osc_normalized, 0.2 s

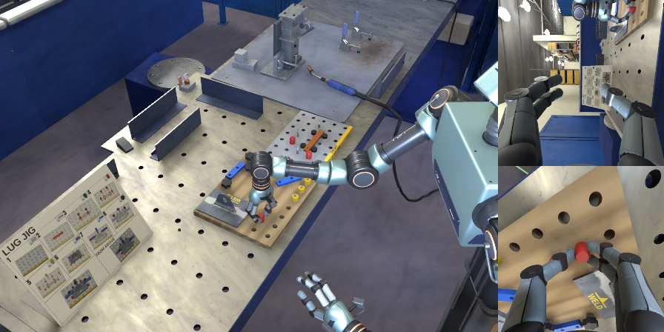R 612 -236 36, 1 0 -100, 82 57 0, 16, tips 0 -17 145, 12 16 146, -12 16 146. L 501 201 255, 65 -76 2, 5 2 -100, 55, tips 0 37 145, 12 -35 146, -12 -35 146. Base. Camera 589 884 1283, 4 -74 -67, -100 -3 -3

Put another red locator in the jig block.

[-0.003, -0.005, 0.074, 0.000, 0.000, 0.000, 1.00, 0.000, 0.040, -0.023, 0.000, -0.039, -0.019, 0.000, -0.032, -0.018, 0.000, 0.000, 0.000, 0.000, 0.000, 0.000, 0.12, 0.000, 0.000, 0.000, 0.000, 0.000, 0.000, 0.000, 0.000, 0.000, 0.000, 0.000, 0.000]
